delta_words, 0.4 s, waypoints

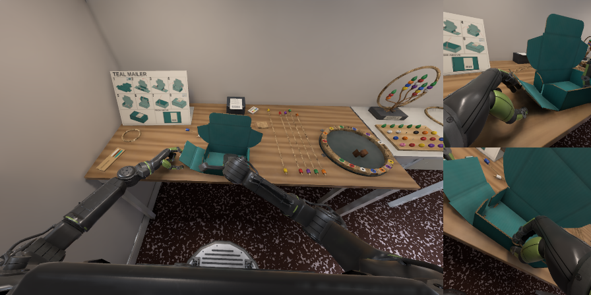R 23 572 341, -6 100 3, 5 -2 100, 0, tips 15 39 124, 23 51 124, 6 50 124, -10 43 56, -22 42 51. L -186 577 403, 77 61 17, -12 40 -91, 43, tips 15 -18 124, 23 -76 125, 6 -76 125, -10 -40 66, -22 -39 60. Base. Head 2 50. Camera 1417, 0 77 64, 100 0 0

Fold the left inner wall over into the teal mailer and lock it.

R left 1 down 9 near 2 tipnear 1t504531483i497487494m499485492r500500500l500500500 L right 8 up 9 away 1 tipaway 15 cw 9 tipleft 4 open 1t500500500i500501500m500500500r500500500l501500500 B499500500
